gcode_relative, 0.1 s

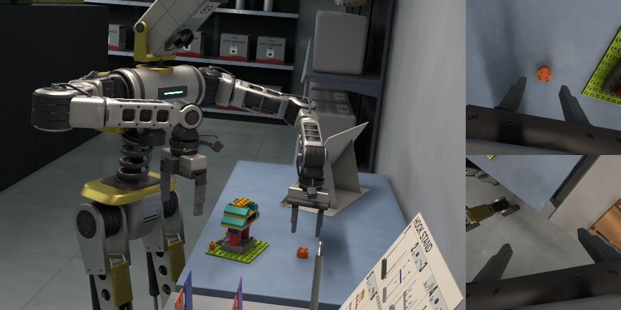R 350 -222 212, 0 0 -100, 98 -17 0, 110. L 470 171 78, -1 0 -100, -95 -32 0, 56. Base. Camera 1258 -1304 675, -56 79 -23, 80 59 7

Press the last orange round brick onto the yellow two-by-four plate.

T2 G91 G1 X0.2 Y1.1 Z-1.0
